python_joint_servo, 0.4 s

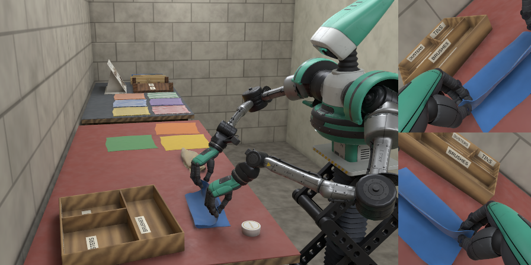R joints 65 50 -82 109 37 -49 60, 508 -91 51, 2 16 -99, 97 25 6, 0, tips 16 47 121, 21 58 126, 4 55 124, -13 52 122, -27 53 109. L joints 31 43 -43 113 30 -63 37, 498 125 54, 4 -9 -99, -97 25 -6, 0, tips 15 -45 122, 22 -57 125, 4 -54 124, -12 -51 122, -27 -52 109. Torso joints 279. Base. Camera 741 1238 641, -15 -95 -28, -99 16 0
right.servo_j([1.128, 0.873, -1.436, 1.900, 0.646, -0.863, 1.048])
right.gripper.move(0.000)
right.move_thumb(0.016, 0.047, 0.121)
right.move_index(0.021, 0.058, 0.126)
right.move_middle(0.004, 0.055, 0.124)
right.move_ring(-0.013, 0.052, 0.122)
right.move_little(-0.027, 0.053, 0.109)
left.servo_j([0.545, 0.758, -0.747, 1.972, 0.532, -1.108, 0.649])
left.gripper.move(0.000)
left.move_thumb(0.015, -0.045, 0.122)
left.move_index(0.022, -0.057, 0.125)
left.move_middle(0.004, -0.054, 0.124)
left.move_ring(-0.012, -0.051, 0.122)
left.move_little(-0.027, -0.052, 0.109)
torso.move(0.279)
base.move(0.000, 0.000, 0.000)

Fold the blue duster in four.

right.servo_j([1.117, 0.854, -1.449, 1.889, 0.635, -0.893, 1.046])
right.move_thumb(0.018, 0.062, 0.114)
right.move_index(0.020, 0.043, 0.120)
right.move_middle(0.004, 0.051, 0.122)
left.servo_j([0.526, 0.753, -0.766, 1.963, 0.508, -1.110, 0.652])
left.move_thumb(0.018, -0.062, 0.114)
left.move_index(0.020, -0.043, 0.120)
left.move_middle(0.005, -0.050, 0.122)
left.move_ring(-0.012, -0.052, 0.122)
